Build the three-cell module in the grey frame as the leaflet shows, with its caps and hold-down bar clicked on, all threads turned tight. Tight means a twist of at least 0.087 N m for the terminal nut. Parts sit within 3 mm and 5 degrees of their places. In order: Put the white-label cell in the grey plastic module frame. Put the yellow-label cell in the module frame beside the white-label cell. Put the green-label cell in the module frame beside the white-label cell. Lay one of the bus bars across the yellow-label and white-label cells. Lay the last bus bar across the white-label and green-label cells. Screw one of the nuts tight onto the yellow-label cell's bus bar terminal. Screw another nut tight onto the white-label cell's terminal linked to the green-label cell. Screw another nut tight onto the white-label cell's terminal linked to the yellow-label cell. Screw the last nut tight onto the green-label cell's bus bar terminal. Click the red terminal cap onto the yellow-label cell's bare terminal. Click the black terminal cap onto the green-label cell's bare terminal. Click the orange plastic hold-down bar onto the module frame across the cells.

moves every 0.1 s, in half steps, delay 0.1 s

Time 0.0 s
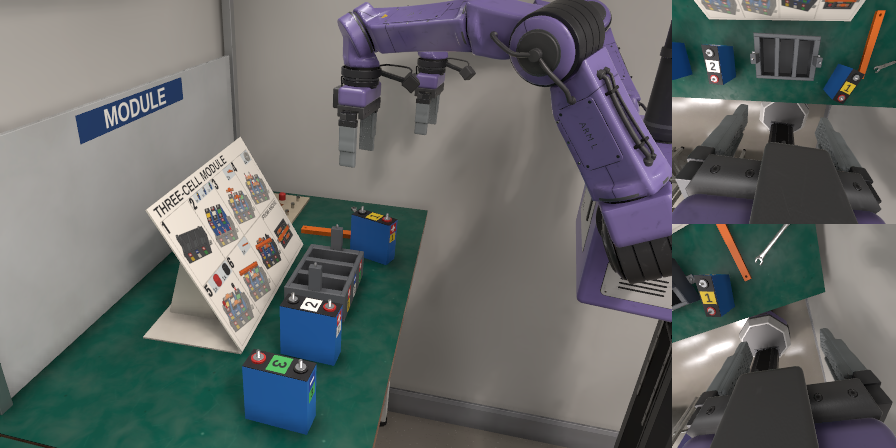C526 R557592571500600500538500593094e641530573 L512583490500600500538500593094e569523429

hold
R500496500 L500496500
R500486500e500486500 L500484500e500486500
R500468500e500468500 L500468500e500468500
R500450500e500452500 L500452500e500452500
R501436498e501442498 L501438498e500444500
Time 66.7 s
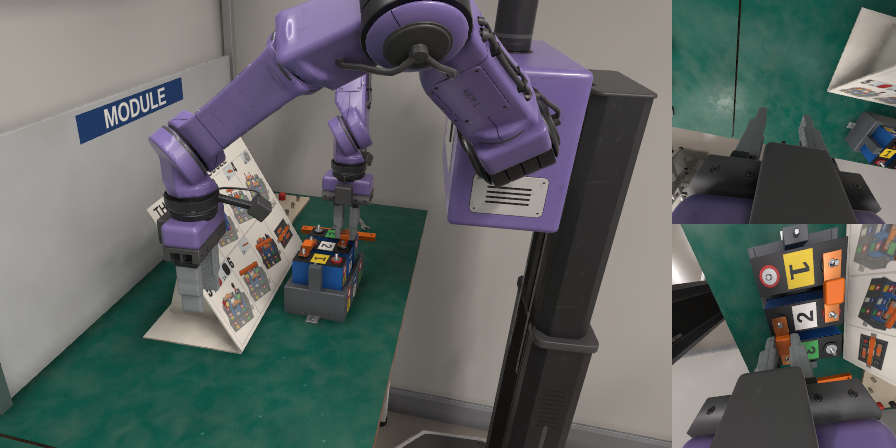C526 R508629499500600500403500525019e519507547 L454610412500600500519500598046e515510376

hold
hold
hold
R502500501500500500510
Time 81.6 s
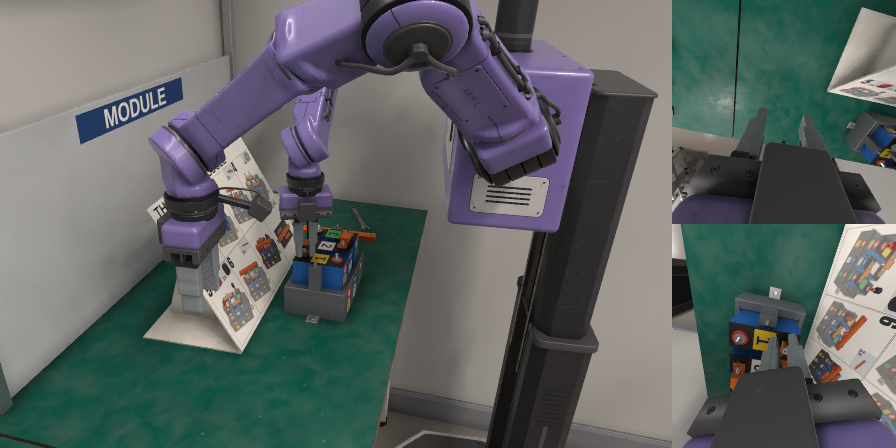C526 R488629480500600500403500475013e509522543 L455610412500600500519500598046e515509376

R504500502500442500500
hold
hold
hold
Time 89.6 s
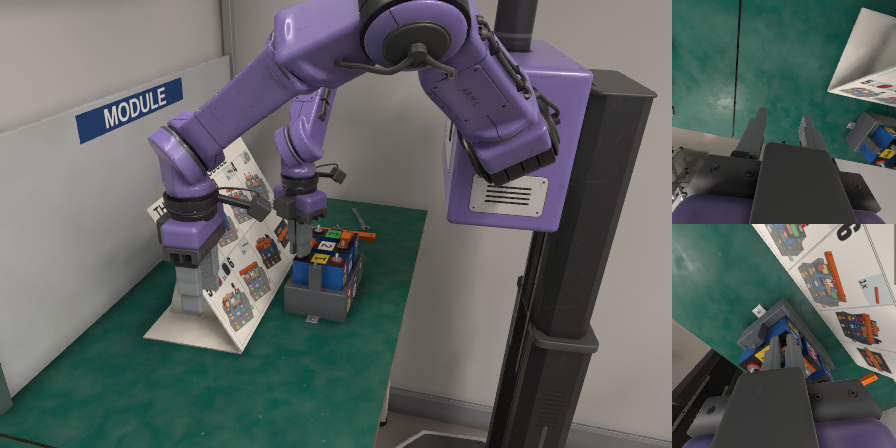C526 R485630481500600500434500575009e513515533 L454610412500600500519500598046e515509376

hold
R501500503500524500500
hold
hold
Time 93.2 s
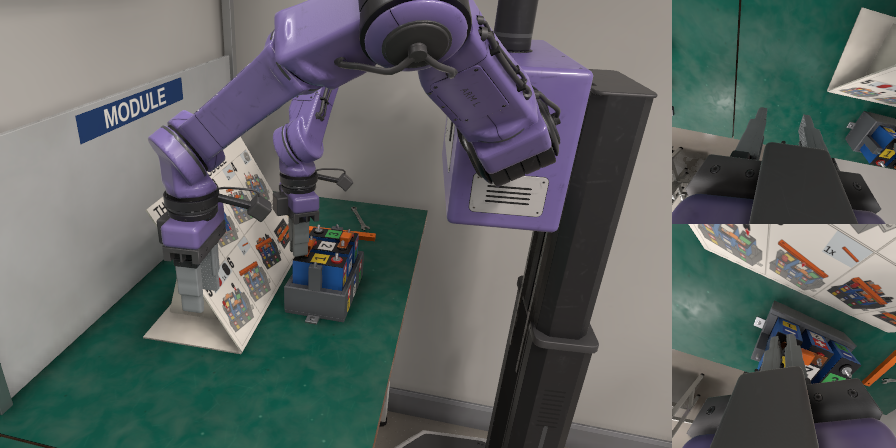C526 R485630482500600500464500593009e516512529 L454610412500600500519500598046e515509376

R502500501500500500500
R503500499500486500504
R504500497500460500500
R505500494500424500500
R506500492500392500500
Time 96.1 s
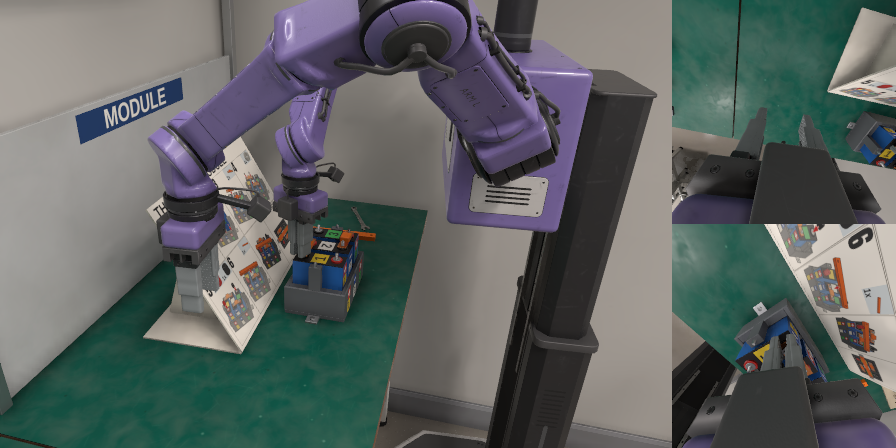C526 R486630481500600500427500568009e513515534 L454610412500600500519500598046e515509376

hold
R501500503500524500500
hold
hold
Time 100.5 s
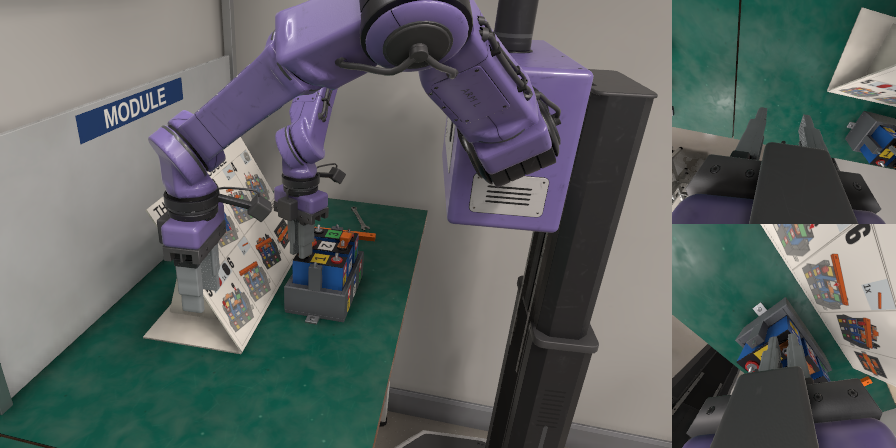C526 R486630481500600500417500555013e512517535 L454610412500600500519500598046e515509376

R512498499500350500500e479546552
R512498502499350502500e484546552
R512500504499358502500e487544547
R509500505499398502500
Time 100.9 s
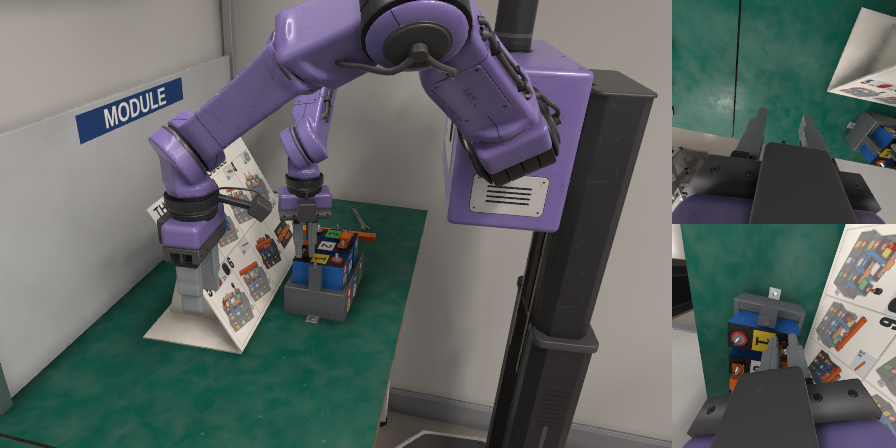C526 R488630480501600500403501475013e508524544 L454610412500600500519500598046e515509376

R504500502500442500500
R502500501
hold
hold
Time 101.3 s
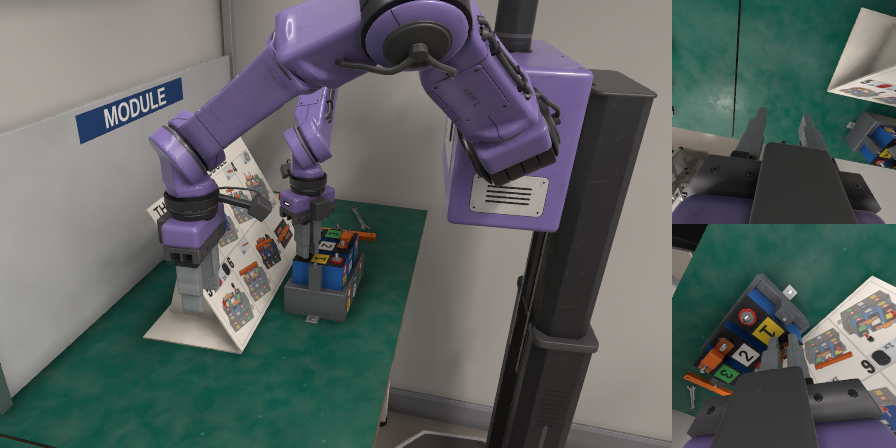C526 R489630481500600500424500435013e507528548 L454610412500600500519500598046e515509376

hold
R500500500500528500494
R496500498500558500500
R493500496500596500500e508472472
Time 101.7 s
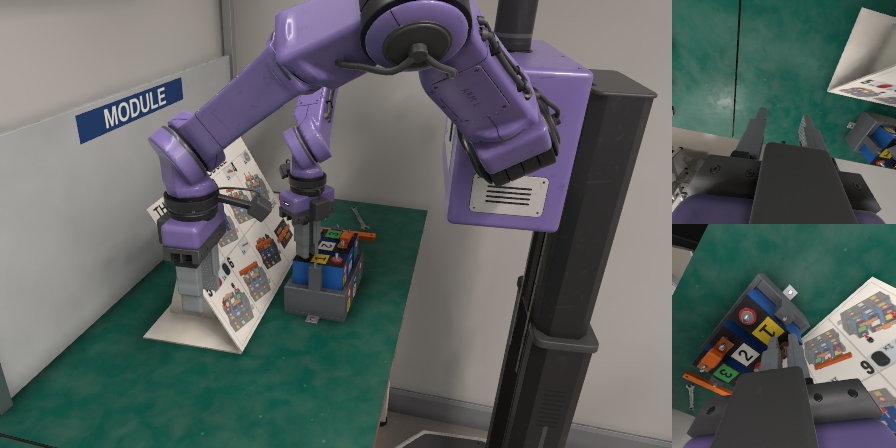C526 R489630481500600500423500437010e507528548 L454610412500600500519500598046e515509376

R490500497500622500500
R489500499500638500500
R488500501500646500500e518456448
R487500502500650500500e521458448
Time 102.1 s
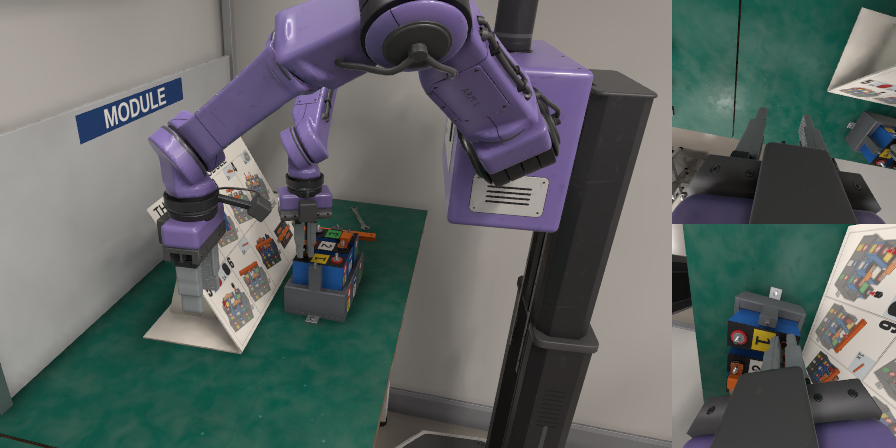C526 R488630480500600500400500491009e509522543 L454610412500600500519500598046e515509376

R488500505500650500500e522460449
R491500509500650500500e526462446
R493500510500642500500e525466448
R496500507502604501500
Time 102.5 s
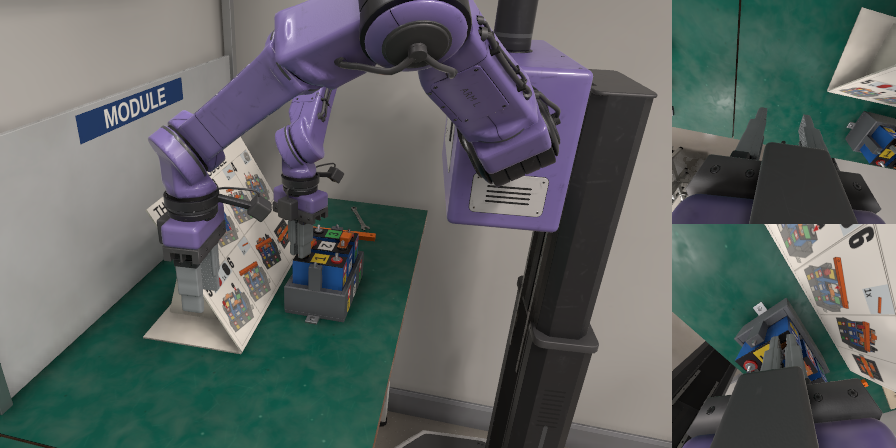C526 R486630481500600499427501568009e513516534 L454610412500600500519500598046e515509376

R498500504
hold
R500500500500506500500
hold
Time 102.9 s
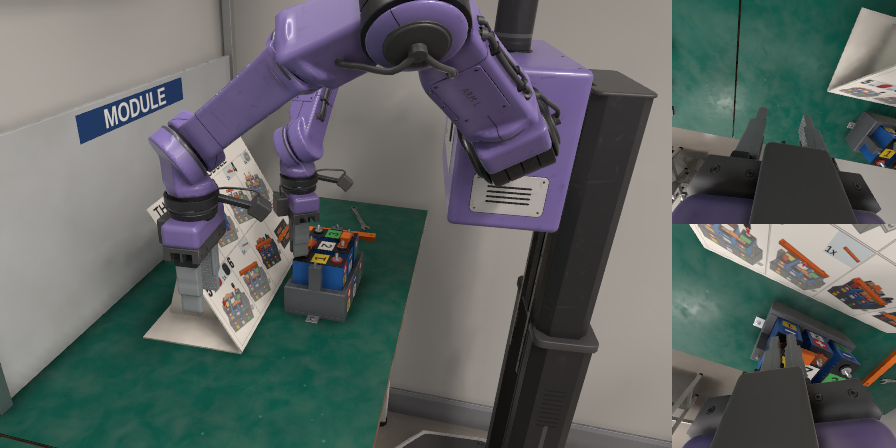C526 R485630482500600500464500593009e515512529 L454610412500600500519500598046e515509376

hold
R502500496500474500504
R503500495500444500500
R505500494500404500500
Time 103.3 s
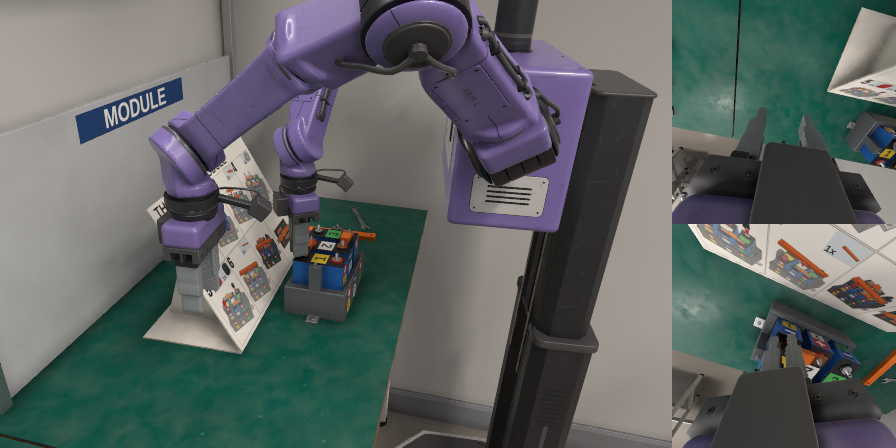C526 R485630482500600500462500593013e515513529 L454610412500600500519500598046e515509376

R508500493498378499500e476534551
R510500494500360500500e473540556
R510500494500354500500e474546559
R511500497500352500500
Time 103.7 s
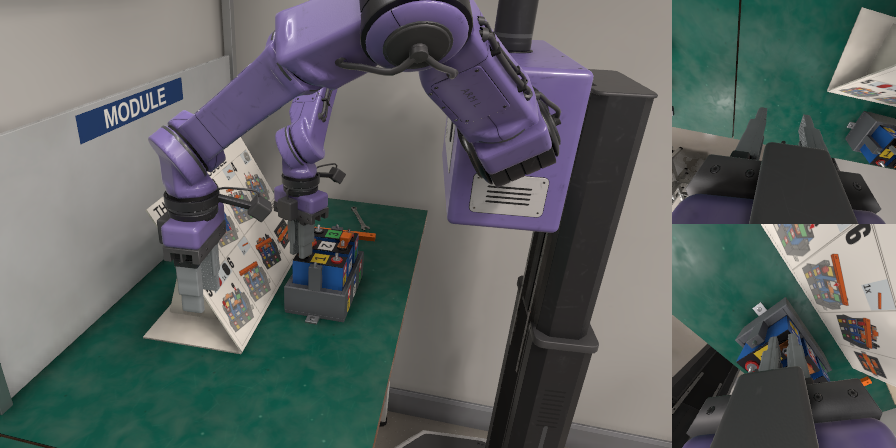C526 R486630481500600500416500555013e512517536 L454610412500600500519500598046e515509376

R513500498500350500500
R512500502500350500500e484546552
R512500504499358502500
R507500504499396502500
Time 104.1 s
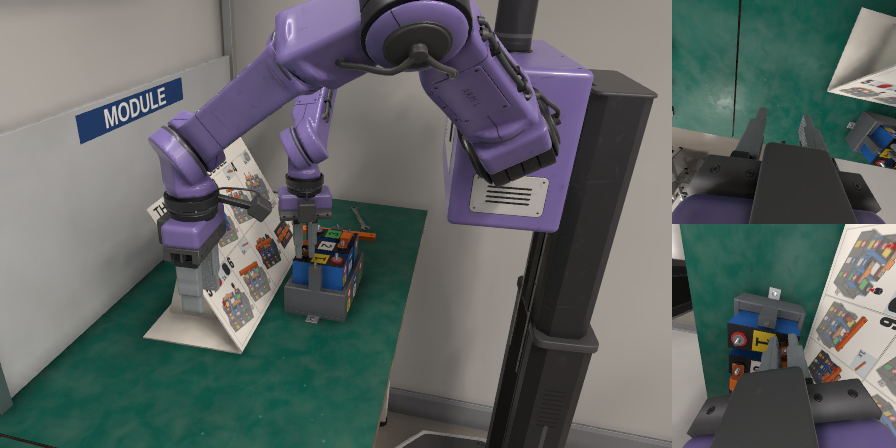C526 R488630480501600500403501475013e508524544 L454610412500600500519500598046e515509376

hold
R502500501
hold
hold
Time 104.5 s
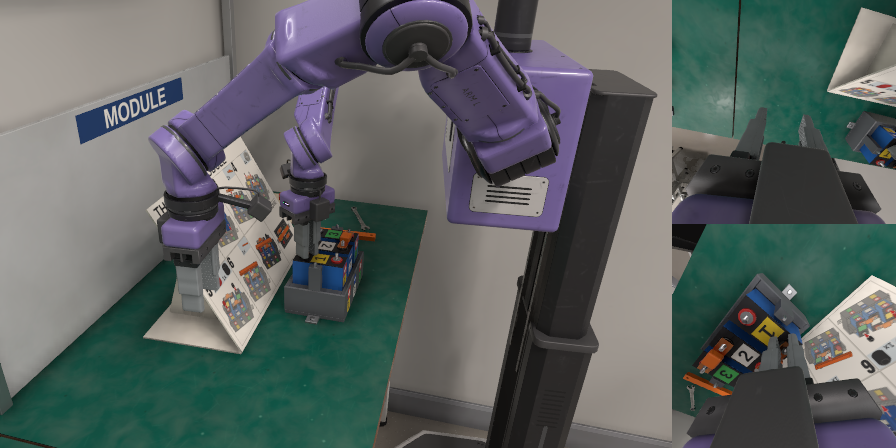C526 R489630481500600500424500435013e507528548 L454610412500600500519500598046e515509376

hold
R498500499500526500494
R496500498501556498500
R493500496501594498500e508474472
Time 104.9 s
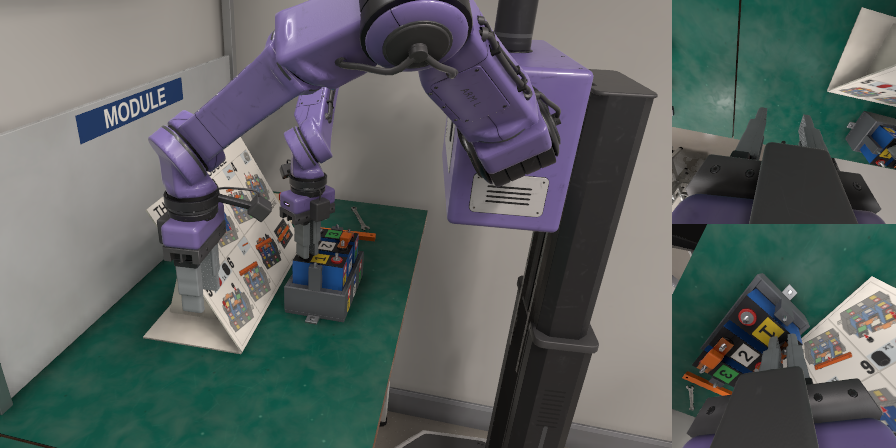C526 R489630481500600500423500437010e507528548 L454610412500600500519500598046e515509376

R490500497500622500500e511466465
R489500499500640500500e514460460
R488500501500648500500e518456453
R489500503500650500500e520456449
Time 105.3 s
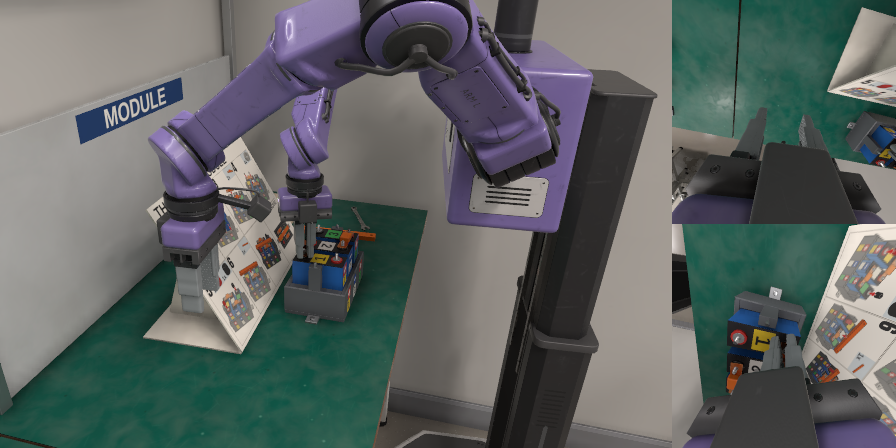C526 R488630480500600500400500491009e509523543 L454610412500600500519500598046e515510376

R488500505500650500500e523456447
R491500509500650500500e526458446
R493500510500642500500e527464449
R496500507502604501500e520474461
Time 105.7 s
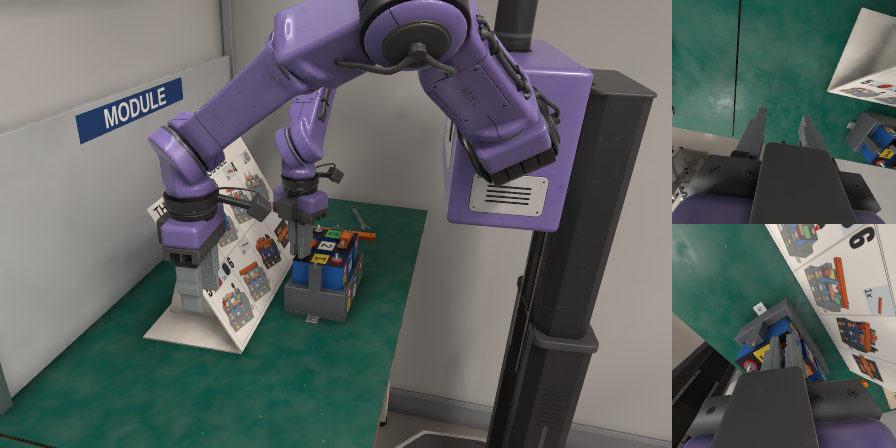C526 R486630481501600500427501568009e512516535 L454610412500600500519500598046e515509376

Re512486477
hold
R500500500500506500500
hold
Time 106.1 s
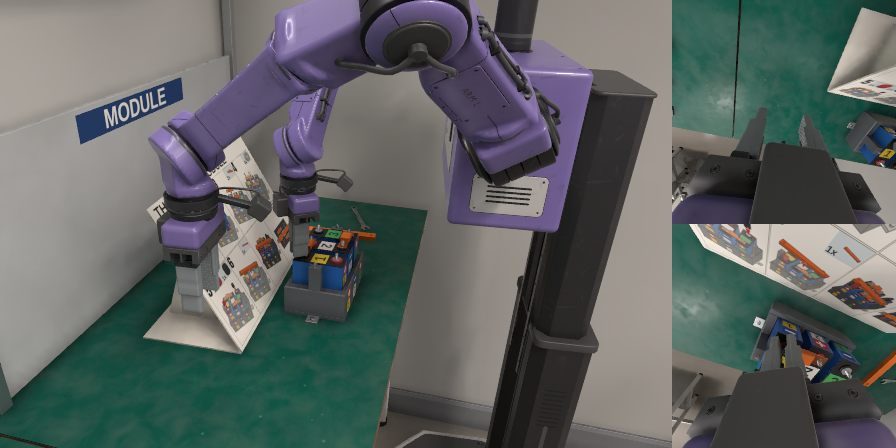C526 R485630482500600500464500593009e515513530 L454610412500600500519500598046e515509376

hold
R502500496500474500504
R505500496500444500500
R506500492498406499500
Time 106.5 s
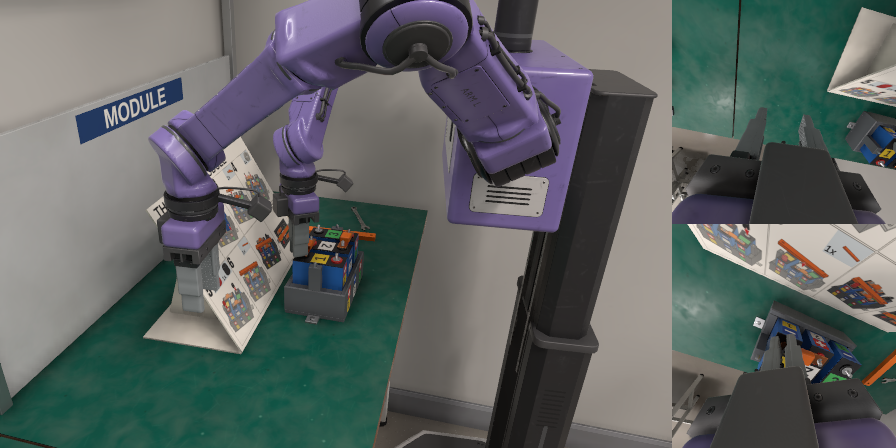C526 R485630482500600500462500593011e515513530 L454610412500600500519500598046e515509376

R508498493498378499500
R510500494500360500500e474540554
R510500494500352500500e476544555
R511500497499350502500e477548553
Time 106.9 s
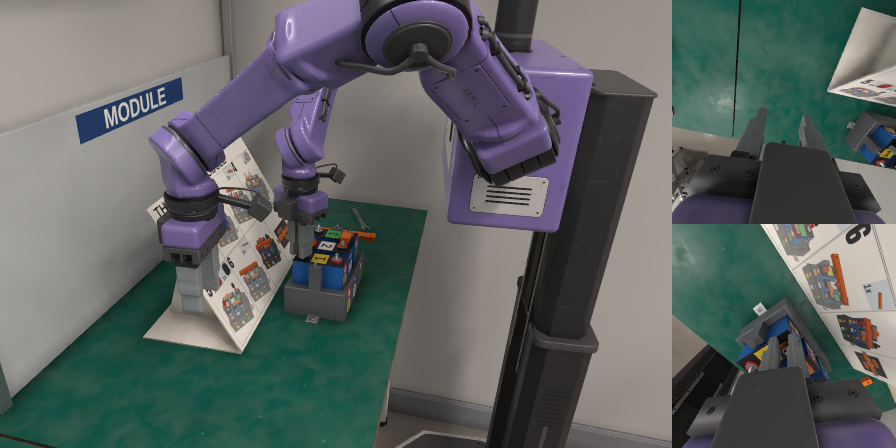C526 R486630481501600500417501555013e512517536 L454610412500600500519500598046e515509376

R512500499499350502500e481546553
R512500502500350500500e485544551
R512500504500358500500e487546547
R507500504500398500500
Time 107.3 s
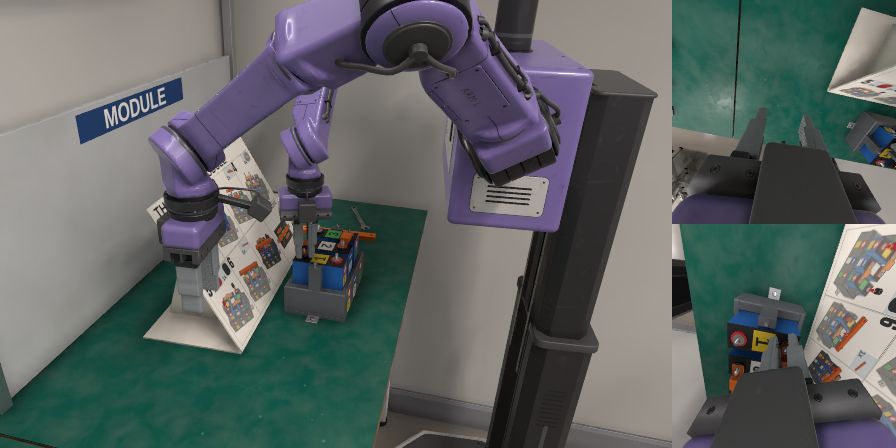C526 R488630480500600500403500475013e508525545 L454610412500600500519500598046e515509376

R504500502500442500500
R502500501
hold
hold
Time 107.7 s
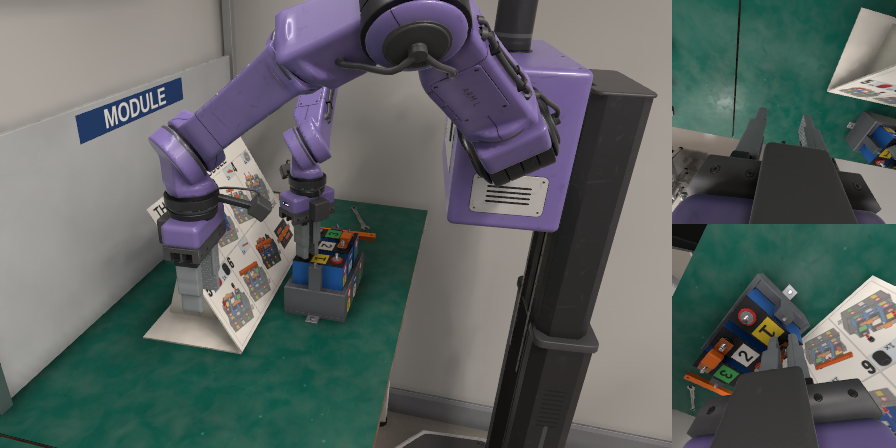C526 R489630481500600500424500435013e507529548 L454610412500600500519500598046e515509376

hold
R498500499500528500494
R496500498500558500500
R493500496500596500500e508470472
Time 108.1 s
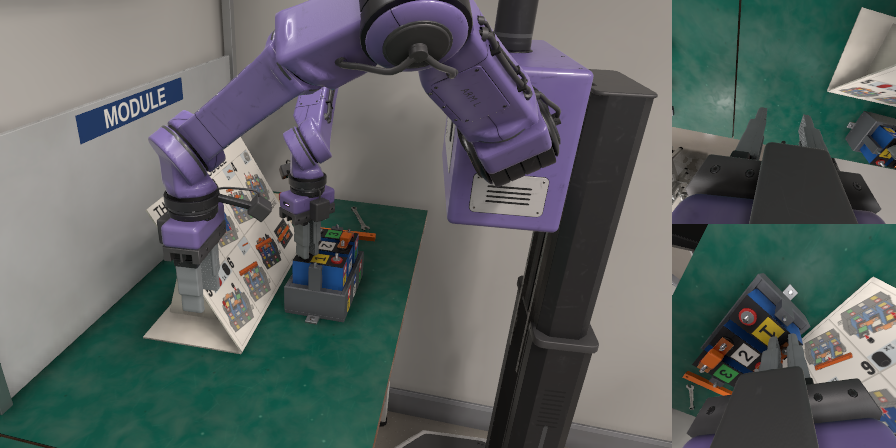C526 R489630481500600500423500437010e507529548 L454610412500600500519500598046e515509376

R490500497500622500500e511464465
R489500499500638500500e514460460
R488500501500646500500e519456451
R489500503500650500500e521456448
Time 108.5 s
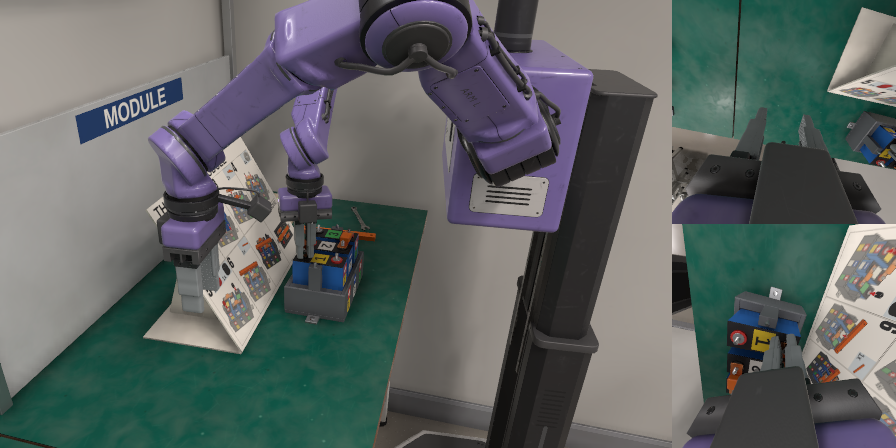C526 R488630480501600500400500491009e509523543 L454610412500600500519500598046e515509376

R488500505500650500500e523456447
R491500509502650501500e526458446
R493500510502642501500
R496500507500604500500
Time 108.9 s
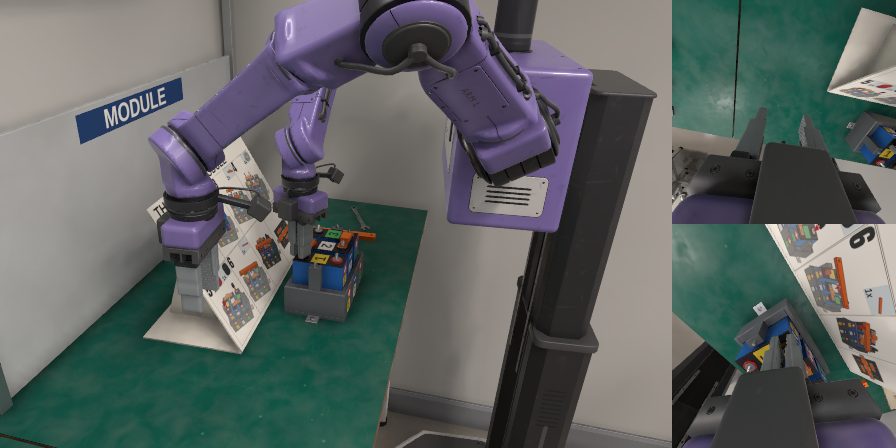C526 R486630481500600499427501568009e512516535 L454610412500600500519500598046e515509376

R498500504500558500500
hold
hold
hold
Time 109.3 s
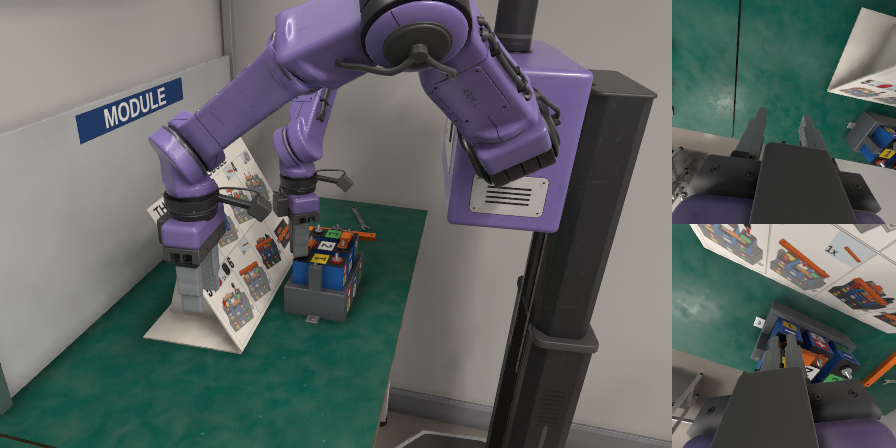C526 R485630482500600500464500593009e515513530 L454610412500600500519500598046e515510376

R500498500500500500500
R501498498500486500504
R502498496500460500500
R505500496500426500500
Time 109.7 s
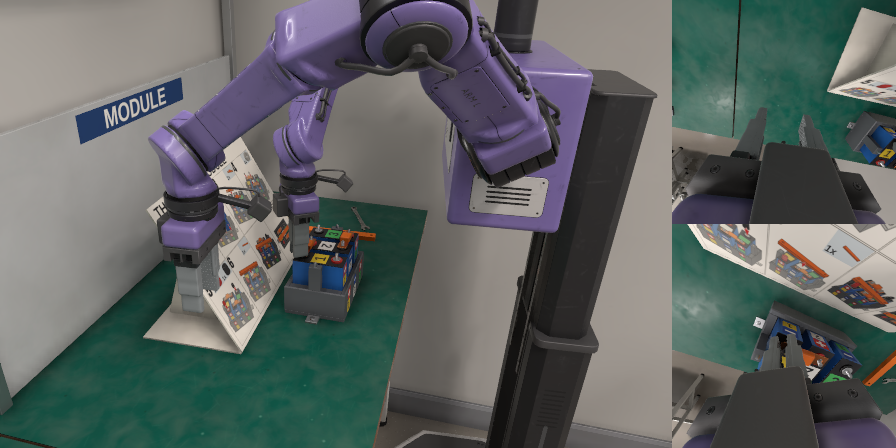C526 R485630482500600500463500593013e515513530 L454610412500600500519500598046e515510376

R506500492500392500500e479530541
R508500493500368500500e474538550
R510500494500356500500e474542554
R512500495500352500500e477544553
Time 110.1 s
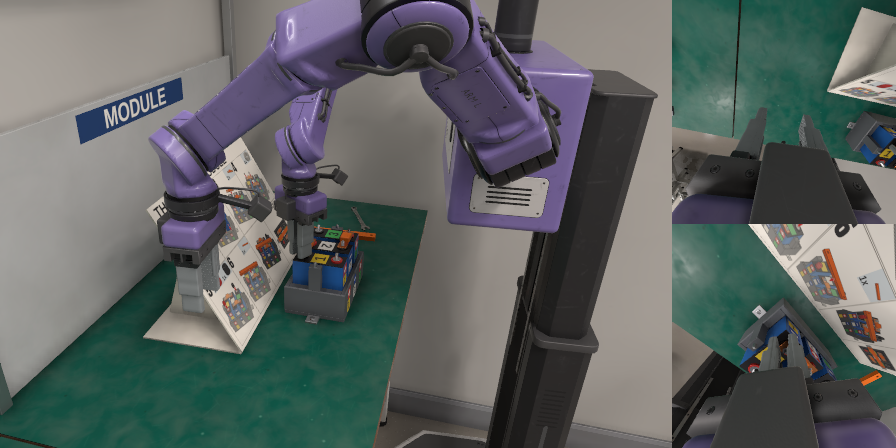C526 R486630481500600500422500563013e512517535 L454610412500600500519500598046e515510376

R513500498500350500500e480546551
R513500500499350502500e483546550
R512500504499350502500e486546549
R509500505500376500500e490538540
